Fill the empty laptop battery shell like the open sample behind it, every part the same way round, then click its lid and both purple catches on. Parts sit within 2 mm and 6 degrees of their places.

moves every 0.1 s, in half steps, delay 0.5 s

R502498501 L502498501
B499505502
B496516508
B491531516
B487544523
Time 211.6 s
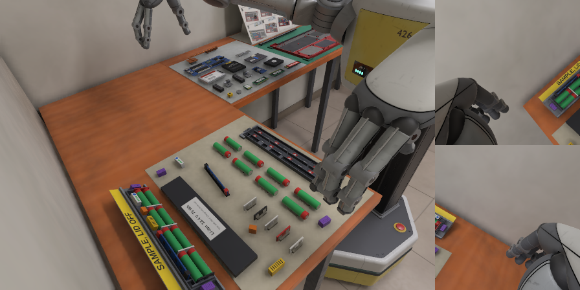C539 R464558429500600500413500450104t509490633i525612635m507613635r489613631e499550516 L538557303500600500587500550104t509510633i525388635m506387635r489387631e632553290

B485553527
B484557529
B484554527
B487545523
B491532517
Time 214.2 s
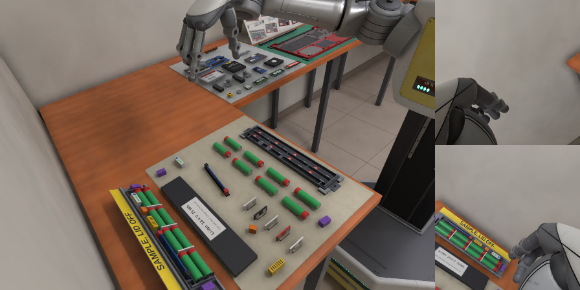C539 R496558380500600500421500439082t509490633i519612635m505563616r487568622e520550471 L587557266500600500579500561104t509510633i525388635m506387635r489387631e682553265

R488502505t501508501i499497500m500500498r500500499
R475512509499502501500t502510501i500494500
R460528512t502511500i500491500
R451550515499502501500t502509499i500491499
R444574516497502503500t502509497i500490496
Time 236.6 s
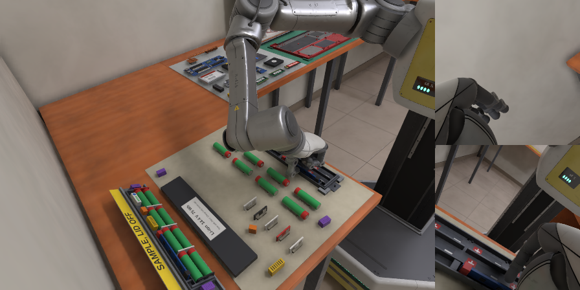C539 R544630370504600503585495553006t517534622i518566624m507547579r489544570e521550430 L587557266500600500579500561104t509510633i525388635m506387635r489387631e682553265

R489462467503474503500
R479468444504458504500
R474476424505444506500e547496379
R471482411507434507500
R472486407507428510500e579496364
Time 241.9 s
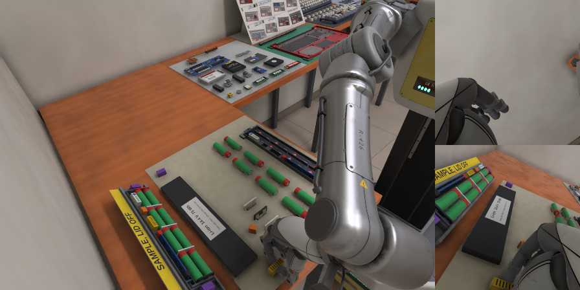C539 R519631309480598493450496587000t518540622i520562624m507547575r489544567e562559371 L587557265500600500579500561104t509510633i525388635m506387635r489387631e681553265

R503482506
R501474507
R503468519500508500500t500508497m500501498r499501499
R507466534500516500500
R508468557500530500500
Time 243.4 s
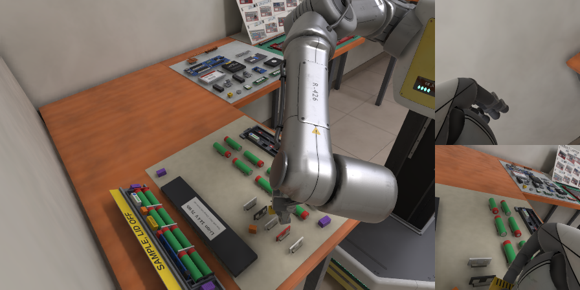C539 R523619336478598503500497600000t518540622i519562623m507548568r488546560e546543387 L587557266500600500579500561104t509510633i525388635m506387635r489387631e682553265

R516510610503562497500t500508497
R514516593502554496500t500508497
R510520574500540497500t500508497
R506520548501526499500t500508497
R503516527501514499500t500508497
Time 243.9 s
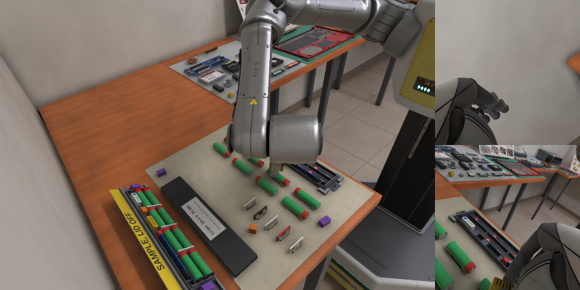C539 R528618366484598514554497584000t518540622i519562623m507549568r488546560e529540413 L587557265500600500579500561104t509510633i525388635m506387635r489387631e682553265

Rt500508497
R501502504t500508497
Rt500508497
Rt500508497
Rt500508497
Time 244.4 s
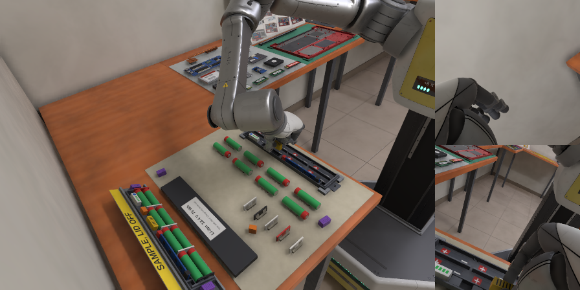C539 R531623387491598520583496555000t518540622i519562623m507549568r488546560e522540435 L587557266500600500579500561104t509510633i525388635m506387635r489387631e682553265

Rt500508497
R503498500t500508497
Rt500508497
Rt500508497
Rt500508497
Rt500508497
Rt500508497
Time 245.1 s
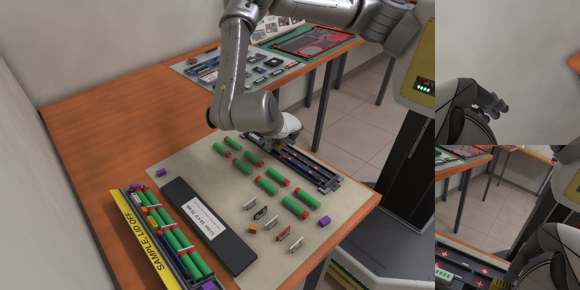C539 R531624388492598520584496553000t518540622i519562623m507549568r488546560e522540437 L587557266500600500579500561104t509510633i525388635m506387635r489387631e682553265

R500504500497500500500t500508497
R497514500494500500500t500508497
R497520500493500498500t500508497
R499518501t500508497
R500514503t500508497
R501512501t500508497
R501508501t500508497
R501504501t500508497
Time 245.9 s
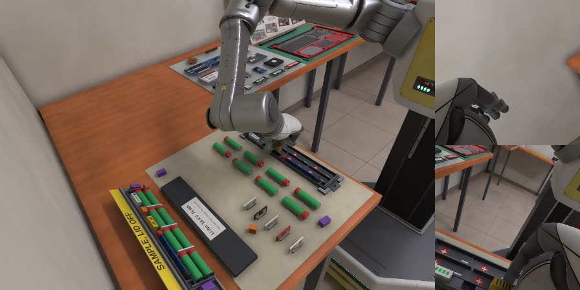C539 R531625388492598519584496553000t518540622i519562623m507549568r488546560e521541437 L587557266500600500579500561104t509510633i525388635m506387635r489387631e682553265

R501502501t499508497
Rt499508497
Rt500504499i501496499
Rt500501500i500499500
Rt500499500i500501500
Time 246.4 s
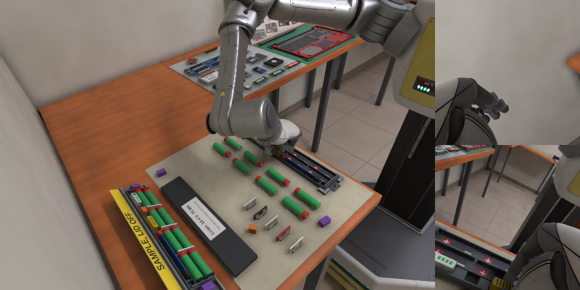C539 R531629388493598517584497554000t518540622i519562623m507549568r488546560e521544437 L587557266500600500579500561104t509510633i525388635m506387635r489387631e682553265

hold
Rt500499500i500501500
Rt500499500i500501500
Rt499496499i499504499
hold
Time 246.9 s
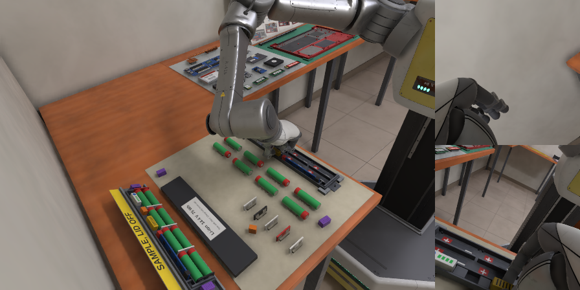C539 R531630387493598517584497554000t518539622i519562624m507549568r488546560e521544437 L587557266500600500579500561104t509510633i525388635m506387635r489387631e682553265

Rt500497500m500499502r500499502
Ri500501501m500499506r500499505
Rm500498508r501499506
Rm500499508r501499506
Rm500500506r501499505
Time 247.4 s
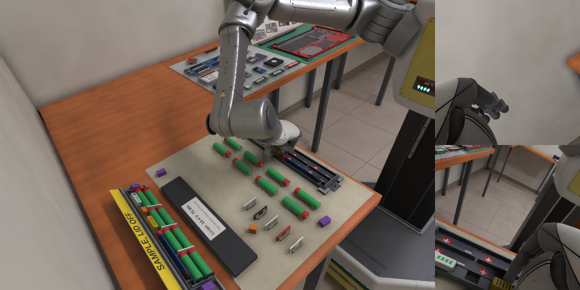C539 R531630387493598517584497554004t517537622i519565624m507549568r488546560e521544437 L587557266500600500579500561104t509510633i525388635m506387635r489387631e682553265

Rm500500502r500499504
Rm500500502r500499503
R500492503m500500502
R501480504
R503470500500492500500t500499500i500501499
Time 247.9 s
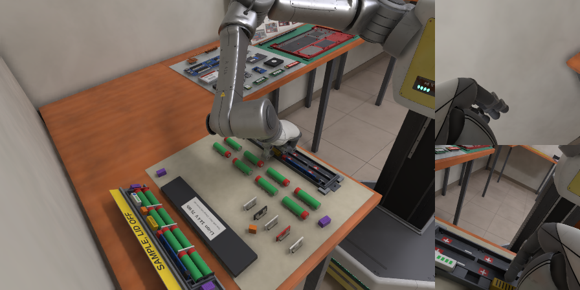C539 R531630387493598517584497554007t517534622i518568624m507547575r489545566e521544437 L587557266500600500579500561104t509510633i525388635m506387635r489387631e682553265

R499464493500480500500
R494466481497460500500
R489472470497440500500e518478449
R485478462494424500500e523476439
R484482458494414500500
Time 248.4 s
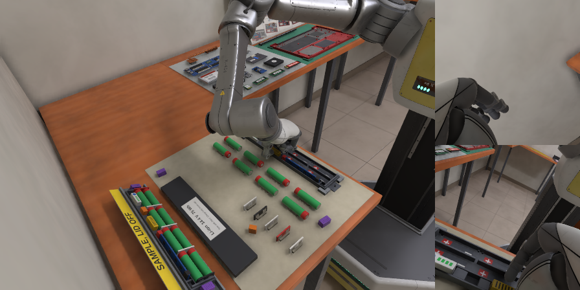C539 R531628388493598517584497554007t517534622i518568624m507547580r489543571e521543437 L587557265500600500579500561104t509510633i525388635m506387635r489387631e682553265

R482484454494408500500
R480486454494406497500
R480490454494406497500
R478492455494406497500e515476481
R477494454496406496500e513476491
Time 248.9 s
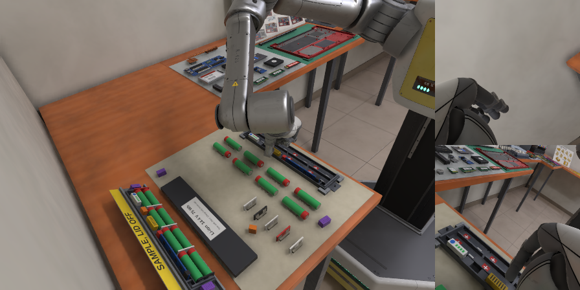C539 R528621381488599510556498583009t517533622i518569623m507547580r489543571e524537429 L587557265500600500579500561104t509510633i525388635m506387635r489387631e682553265

R477494454497406494500
R478496452497406494500
R475496452497406494500
R475498452500406494500
R475498452500406494500
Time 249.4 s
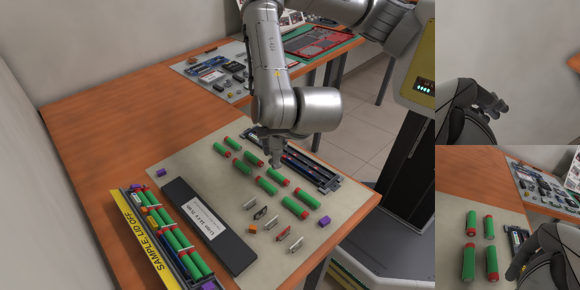C539 R523618368490599495477503597009t517533622i518569623m507547580r489543571e529531421 L587557265500600500579500561104t509510633i525388635m506387635r489387631e682553265

R477500451500406494500e487508531
R477500451502406496500
R477500451502406496500
R478502449502406496500
R478504449503406497500
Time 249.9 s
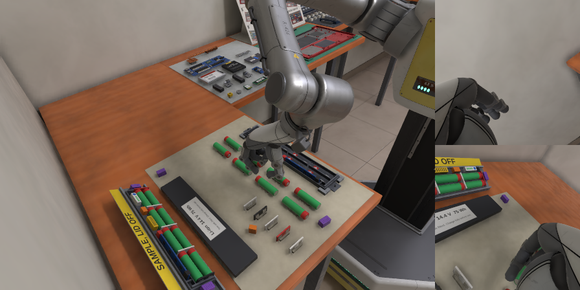C539 R517617355503600491412507547009t517533622i518569623m507547580r489543571e529529425 L587557265500600500579500561104t509510633i525388635m506387635r489387631e682553265

R478504449504406499500
R480502454503414500500
R484504461501426499500
R489504473500444500500
R492504483499462499500
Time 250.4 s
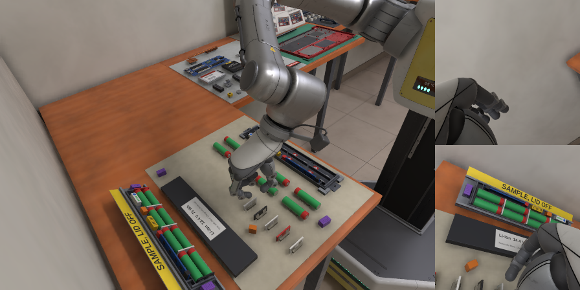C539 R512618342512599502406512467009t517533622i518569623m507547580r489543571e525533431 L587557265500600500579500561104t509510633i525388635m506387635r489387631e682553265

R496500490497478500500
hold
hold
R503498503500500500500
hold
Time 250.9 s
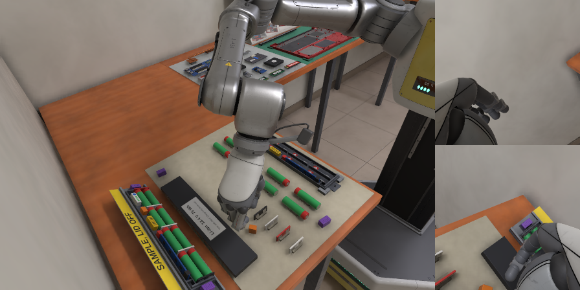C539 R507619331507599514447516417009t517533622i518569623m507547580r489543571e521546431 L587557265500600500579500561104t509510633i525388635m506387635r489387631e682553265

hold
R503516503500496500500
R507534505500494500500
R510542505499494499500e497520494
R508538506499496499500e497520494
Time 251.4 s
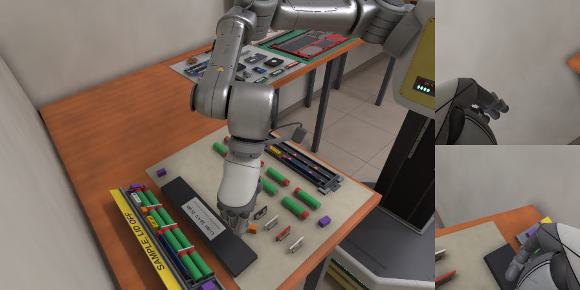C539 R506619329505599514459515410009t517533622i518569623m507547580r489543571e521549430 L587557266500600500579500561104t509510633i525388635m506387635r489387631e682553265

R508528506
R507522505
R504512504
R503508503
hold
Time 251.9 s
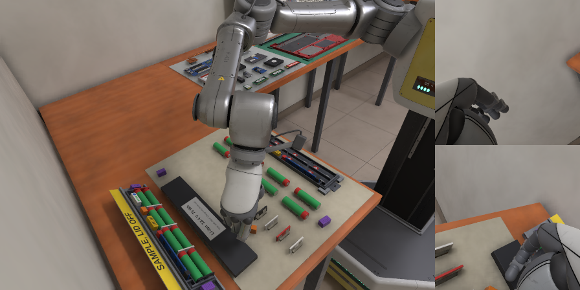C539 R508625329505599514462515409009t517533622i518569623m507547580r489543571e520552430 L587557265500600500579500561104t509510633i525388635m506387635r489387631e682553265

hold
Rt500501500i500499500
Rt501504501i500496501
hold
Rt501504500i500496500
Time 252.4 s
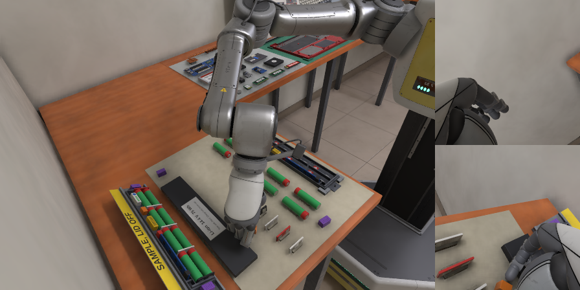C539 R509630330505599514463515408009t517533622i518569623m507547580r489543571e520554430 L587557265500600500579500561104t509510633i525388635m506387635r489387631e682553265

Rt501506500i501494500
Rt501506500
Rt500502500i500497500
Rt500503498i500497497
Rt501506497i501494496m500500497r500501497
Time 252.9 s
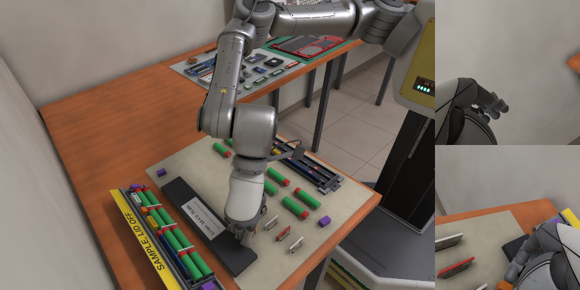C539 R509630330505599514463515408005t517536623i518566624m507547580r489543571e520554430 L587557265500600500579500561104t509510633i525388635m506387635r489387631e682553265

Rt501509496i502491495r500500497
Rt501509497m500500496r500500497
Rt500508497m500500497r500500497
Rt500508497m500500497r500500497
Rt500508497m500500497r500500497
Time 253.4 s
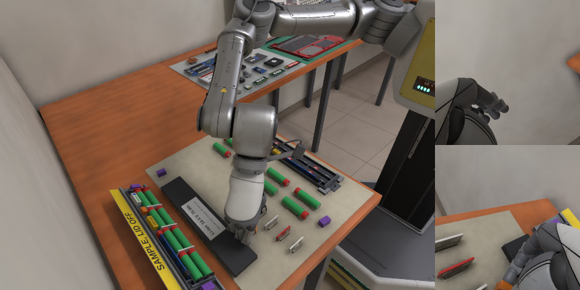C539 R509630330505599514463515408000t518539623i519563625m507547580r489543571e520554430 L587557266500600500579500561104t509510633i525388635m506387635r489387631e682553265

Rt500508497m500500497r500501497
hold
R501494504t500508497m500500497r500501497
R501490504
R503482503t500508498m500500497r500501498
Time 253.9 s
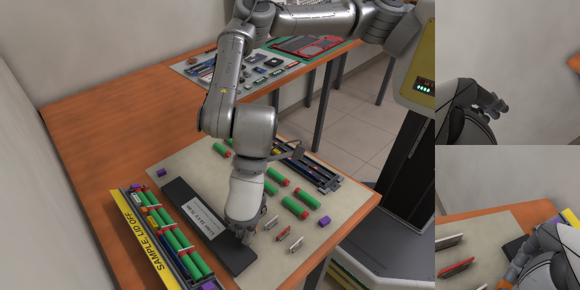C539 R509630330505599514463515408000t518540622i519562623m507547575r489544567e520554430 L587557266500600500579500561104t509510633i525388635m506387635r489387631e682553265

R503474506
R503468516499502501500t500508498m500501498r500501499
R507464529499506501500
R513466553499514501500
R517470579496520501500
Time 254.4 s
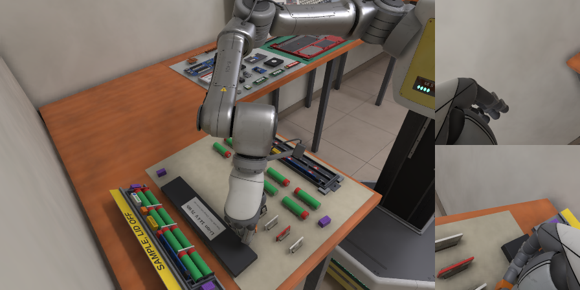C539 R509630330505599514463515408000t518540622i519562623m507547571r489545562e520554430 L587557265500600500579500561104t509510633i525388635m506387635r489387631e682553265

R523474600494526503500
R526480612494530503500
R528486618496530501500
R528490618496530501500e516468596
R528496618496530501500e521472594
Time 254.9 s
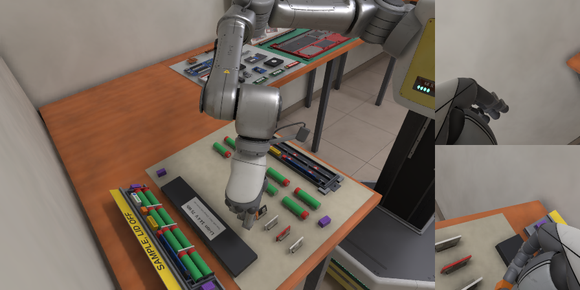C539 R510622336505599513458514410000t518540622i519562623m507548568r489546561e520548437 L587557265500600500579500561104t509510633i525388635m506387635r489387631e682553265

R528500618496532504500
R528506615496530504500
R527510610497528503500
R522516593500524503500
R518520573500520503500
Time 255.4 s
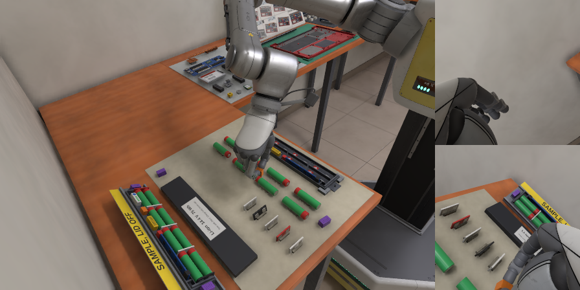C539 R516618360505600506439508421000t518540622i519562623m507548568r489546561e522537462 L587557266500600500579500561104t509510633i525388635m506387635r489387631e682553265

R511520544501512501500
R507516523500506500500
R504510510
hold
hold
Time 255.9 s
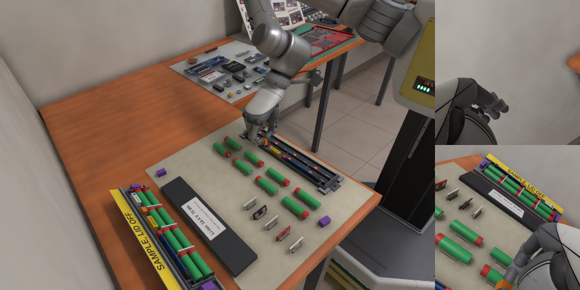C539 R522619389502600500420502440000t518540622i519562623m507548568r489546561e529535486 L587557266500600500579500561104t509510633i525388635m506387635r489387631e682553265

hold
R500508500506500500500
R499520499508500500500
R499522499
R500518500503500500500
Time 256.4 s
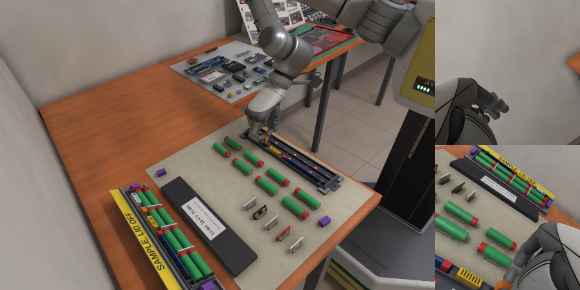C539 R524623397501600499416500446000t518540622i519562623m507548568r489546561e530537490 L587557266500600500579500561104t509510633i525388635m506387635r489387631e682553265

R501512501
R503510500
R503506500
R501504501
hold
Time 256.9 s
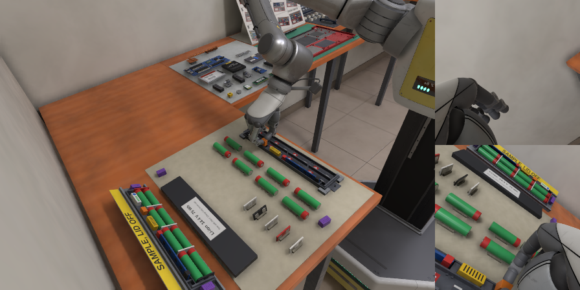C539 R524627397501600503416503446000t518540622i519562623m507548568r489546561e528538487 L587557265500600500579500561104t509510633i525388635m506387635r489387631e682553265

Rt501506498i501494497r500501500
Rt500502499i500498499r500501500
Rt500499500i500501500r500499500
Rr500499500
Rt500499500i500501500
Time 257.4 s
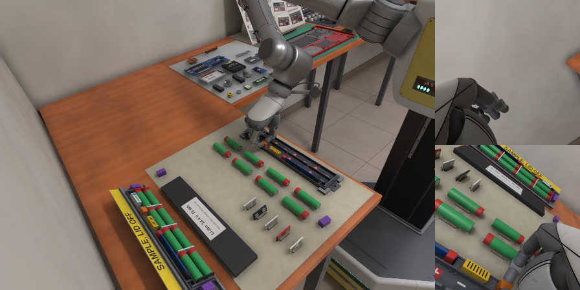C539 R524629397501600503416503446000t518540622i519562623m507548568r489546561e527539486 L587557266500600500579500561104t509510633i525388635m506387635r489387631e682553265

Rt500499500i500501500
Rt500497500i500503500
Rt500496500i500503500
Rm500499502r500499502
Rm500499506r500499506
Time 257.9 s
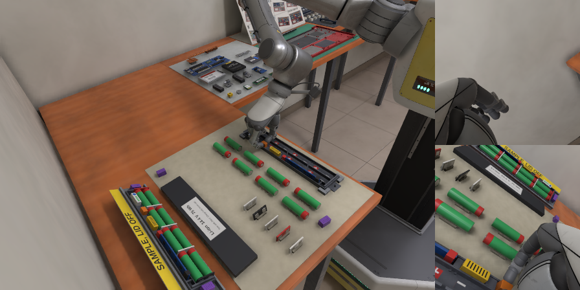C539 R524629397501600503416503446001t518539622i519564624m507548568r489546561e527539486 L587557266500600500579500561104t509510633i525388635m506387635r489387631e682553265

Ri499500500m500500506r500498508
Ri499500500m500500507
Rm500500506r500499505
Rm500500502
Rm500500502
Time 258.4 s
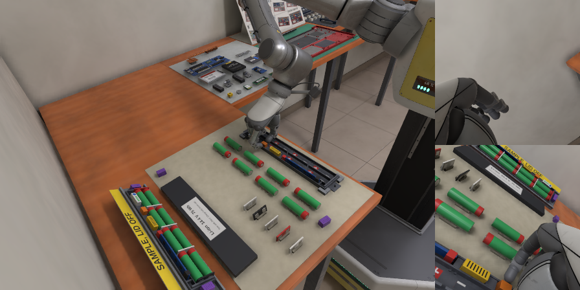C539 R524629397501600504416503446007t517535622i519567624m507548568r489545561e527539486 L587557266500600500579500561104t509510633i525388635m506387635r489387631e682553265

R501496501m499500502
R503486503r500500501
R503474503t500498500i500502500
R494462503499498499500t499496500i499504500
R480456502500498497500e515480516
R452458500505500493500
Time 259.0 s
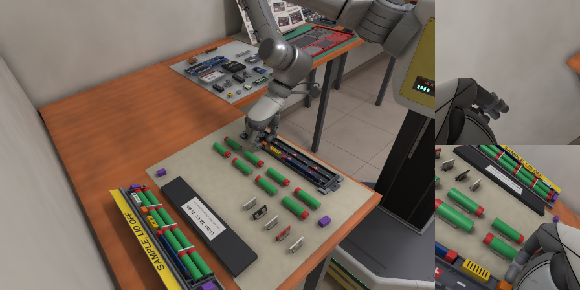C539 R524629397501600503416503446007t517534622i518567624m507547577r489543571e527539486 L587557266500600500579500561104t509510633i525388635m506387635r489387631e682553265

R425466498506500489500i500501500
R401480495509500486500t500499500
R393492497511500485500
R402500497508500488500
R422504498505500490500
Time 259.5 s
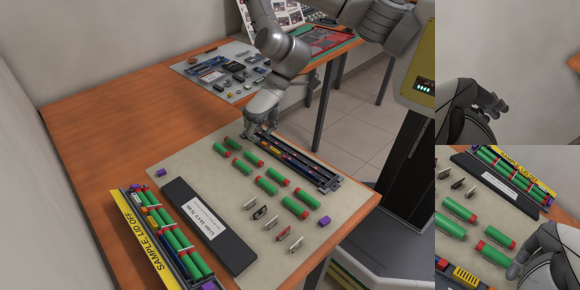C539 R522623397502600503416504445012t516531622i518571624m506547580r489543572e530536489 L587557266500600500579500561104t509510633i525388635m506387635r489387631e682553265

R446506500503500494500
R467506503503500497500
R486504502501500499500
hold
hold
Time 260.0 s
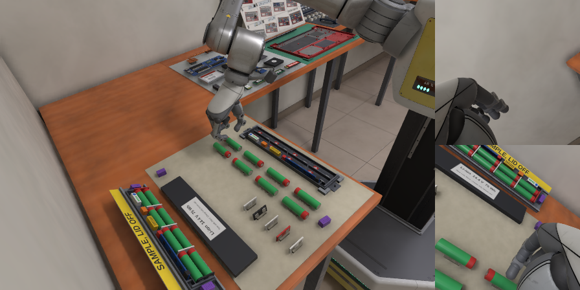C539 R499618396514598511418518446014t516530622i518572624m506547580r489543572e528537487 L587557266500600500579500561104t509510633i525388635m506387635r489387631e682553265

R503498500
hold
hold
R503498500
hold
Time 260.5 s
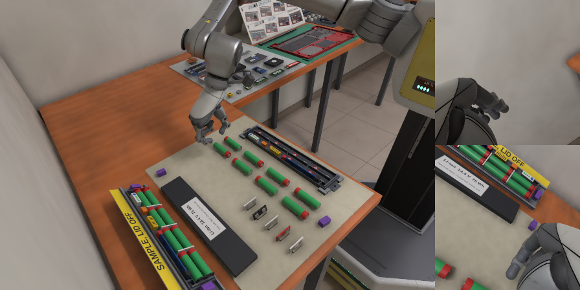C539 R490620396518597514419523447014t516530622i518572624m506547580r489543572e526539484 L587557266500600500579500561104t509510633i525388635m506387635r489387631e682553265

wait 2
R507516499
R513532499500498500500
R514542501e492508485
R511538501
R508528500
R508520500
R507512502
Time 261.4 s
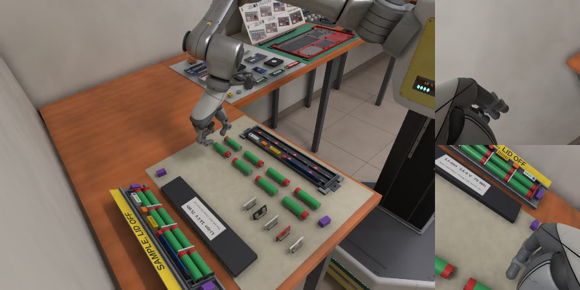C539 R491622396518597514419523446014t516530622i518572624m506547580r489543572e526540483 L587557266500600500579500561104t509510633i525388635m506387635r489387631e682553265

R504506502
hold
hold
Rt500502500i500498500
Rt501505500i501495500
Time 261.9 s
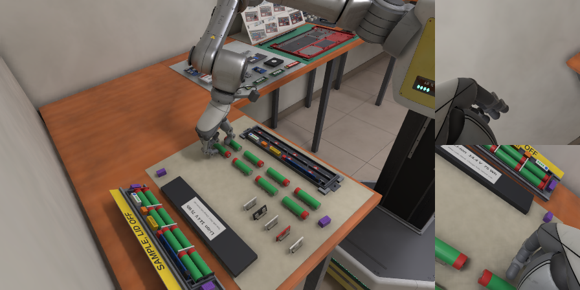C539 R493630396518597514419523446014t516530622i518572624m506547580r489543572e525542482 L587557266500600500579500561104t509510633i525388635m506387635r489387631e682553265

hold
Rt501505500i501495500
Rt501505500i500499500
Rt501505500
Rt501505500
Rt501505500
Rt500502499i500495498r500500499
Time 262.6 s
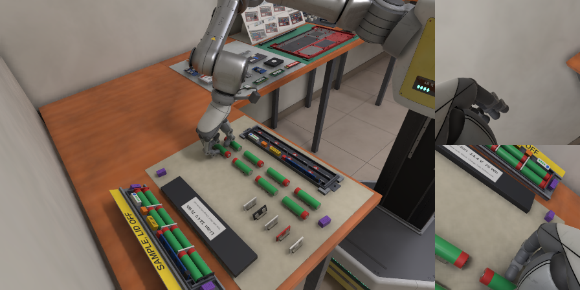C539 R493631396518597514419523446008t517534622i519568624m506547580r489543572e525542481 L587557266500600500579500561104t509510633i525388635m506387635r489387631e682553265

Rt500505498i501491497m500500497r500500497
Rt500507497i501489495
Rt500508497m501500496r500500497
Rt501509496m501500497r500500497
Rt501509497m500500497r500500497
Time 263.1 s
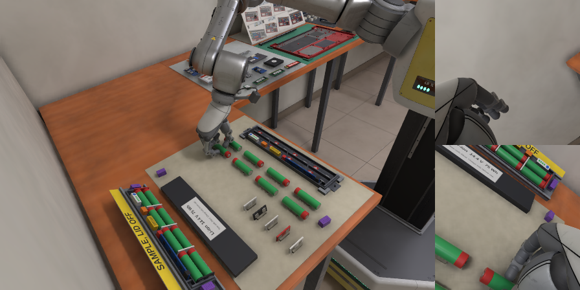C539 R493631396518597514419523446002t518539623i519569624m506547580r489543572e525542482 L587557266500600500579500561104t509510633i525388635m506387635r489387631e682553265

Rt501509497m500500497r500500497
Rt501509497i502491497m500500497r500500497
R503496503t501509497m500500497r500501497
R503490503t501509497m500500497r500501497
R504482502t500509496m500500497
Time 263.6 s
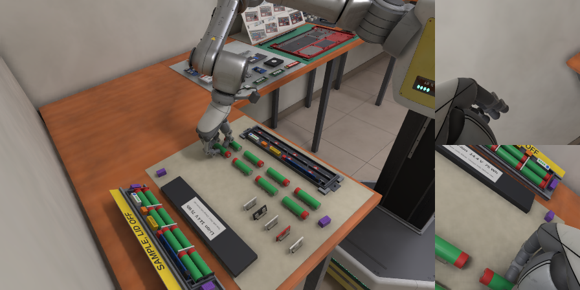C539 R493631396518597514419523446002t518539622i518567624m507547575r489543567e525542481 L587557266500600500579500561104t509510633i525388635m506387635r489387631e682553265

R503474500500504500500t500509496m500501498r500501498
R506470503500514500500t501509496m500501498
R510468505500530500500t501509496r500501499
R517468509501550499500t501509496m500501499r499502499
R524472511502568496500t501509497
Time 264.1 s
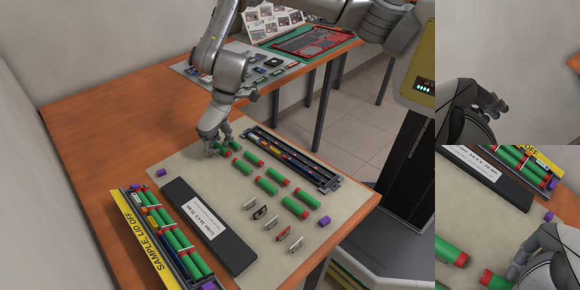C539 R493630396518597514419523446002t518539623i519567624m507547570r489544562e525542482 L587557266500600500579500561104t509510633i525388635m506387635r489387631e682553265

R525476513502584496500t501509497e499476469
R529482514500594494500t501509497e498476462
R532484514500598494500t501509496
R533488516500600494500t501509496
R535490517500600494500t501509496
